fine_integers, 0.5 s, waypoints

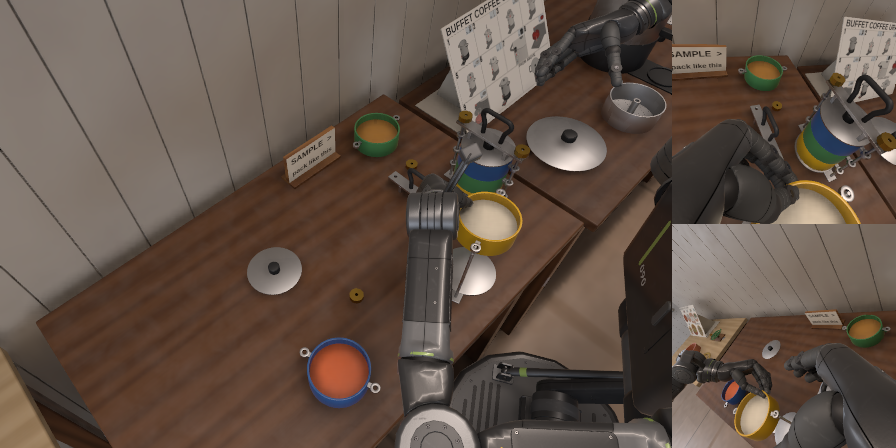R 224 -338 358, 10 91 -39, 96 -19 -20, 96, tips 15 -12 123, 21 106 124, 4 106 125, -13 107 122, -28 104 102. L 361 -164 184, -63 -44 -64, -72 64 26, 0, tips 15 -39 124, 19 -51 125, 5 -53 125, -13 -51 121, -28 -49 109. Base. Camera 423 439 883, 17 -56 -81, -96 -28 -1
22411,-33775,35789,-17064,-12252,-9312,9600,1498,-1207,12305,2110,10569,12422,396,10637,12531,-1253,10675,12161,-2814,10441,10220,36114,-16437,18446,10463,-20157,1479,0,1542,-3898,12409,1934,-5108,12506,451,-5343,12458,-1279,-5108,12129,-2803,-4932,10939,0,0,0

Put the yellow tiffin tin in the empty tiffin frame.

22376,-33776,35798,-17065,-12261,-9320,9600,1492,-1200,12307,2112,10562,12425,393,10631,12533,-1256,10666,12164,-2816,10434,10224,36113,-16327,11006,10259,-20197,1477,0,2290,-7204,10704,1965,-3343,11639,479,-4564,12080,-1184,-4681,11948,-2795,-4928,10940,5,-7,4
